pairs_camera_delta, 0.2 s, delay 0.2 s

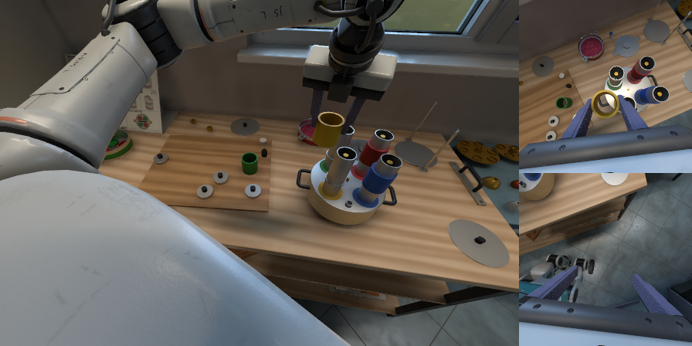R 400 257 107, 0 66 75, 81 44 -39, 128. L 162 -113 448, 15 36 92, 91 31 -27, 58. Base. Head 36 49. Camera 555, 0 -66 -75

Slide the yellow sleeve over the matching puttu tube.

R: position x=+0 y=+0 z=+0 | L: position x=+45 y=+24 z=-22 rotation rx=+0.5 ry=+0.6 rz=+0.1 grip=-10 | base forward=+0 left=+0 turn_left=+0.0 | head pan=-0.1 tilt=+0.0
